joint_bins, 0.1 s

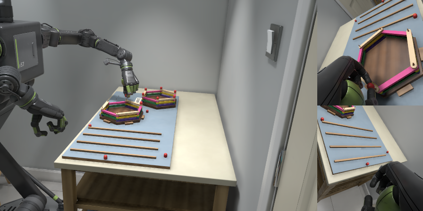R joints 74 99 -83 125 98 -46 -19, 352 -342 140, 1 0 -100, 76 65 1, 8, tips 18 30 107, 18 64 108, 7 43 74, -10 40 66, -21 39 60. L joints 74 70 -88 100 106 -48 -40, 459 279 80, -1 -1 -100, -50 86 0, 2, tips 17 -34 107, 18 -57 108, 7 -44 68, -10 -41 60, -21 -40 55. Torso joints 431. Base. Camera 760 -1135 557, -9 94 -34, 99 11 5

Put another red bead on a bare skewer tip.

128 128 128 128 128 128 128 23 128 128 128 128 128 128 128 128 128 128 128 128 128 128 128 127 128 128 128 127 130 127 0 128 128 128 128 128 128 128 128 128 128 128 128 128 128 128 128 128 128 128
